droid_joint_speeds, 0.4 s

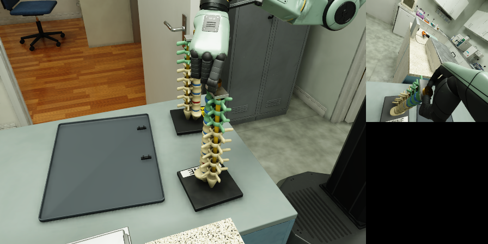R joints 4 34 81 32 -94 -54, 712 69 338, 0 0 -100, 54 84 0, 10, tips 22 35 128, 24 76 130, 8 52 79, -13 50 70. Torso joints 841. Base. Camera 974 610 686, -26 -75 -60, -95 32 0

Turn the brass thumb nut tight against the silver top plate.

[-0.20, -0.33, 0.57, -0.80, 0.36, 1.45, 1.00, 0.000, 0.000, 0.000, 0.000, 0.000, 0.000, 0.000, 0.001, -0.003, 0.000, 0.001, -0.002, 0.000, 0.000, 0.000, 0.000]
